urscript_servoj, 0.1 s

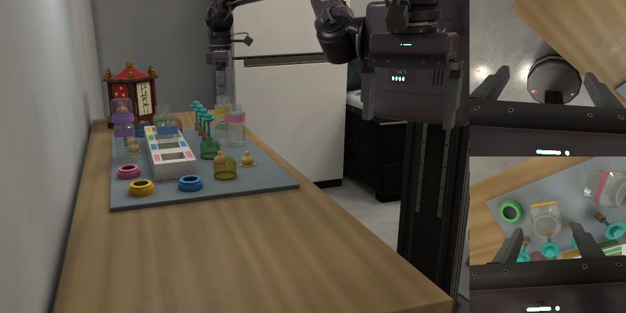R joints 49 147 -65 109 -77 32 -65, 107 -607 162, 1 1 -100, 78 62 1, 73. L joints 140 17 -125 90 -75 47 154, 502 104 229, 0 0 -100, 0 -100 0, 110. Torso joints 573. Base. Camera 1180 332 384, -73 -61 -30, -63 77 -3
servoj([0.8549, 2.5658, -1.1298, 1.9086, -1.3483, 0.5527, -1.1340]) # right
rq_move(87) # right
servoj([2.4365, 0.2994, -2.1817, 1.5639, -1.3012, 0.8167, 2.6864]) # left
rq_move(0) # left
set_torso([0.573])
set_base([0.000, 0.000, 0.0000])

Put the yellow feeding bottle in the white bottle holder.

servoj([0.8573, 2.5635, -1.1467, 1.9157, -1.3309, 0.5352, -1.1528]) # right
servoj([2.4375, 0.2995, -2.1807, 1.5647, -1.3017, 0.8168, 2.6872]) # left
set_base([0.000, 0.000, -0.0001])
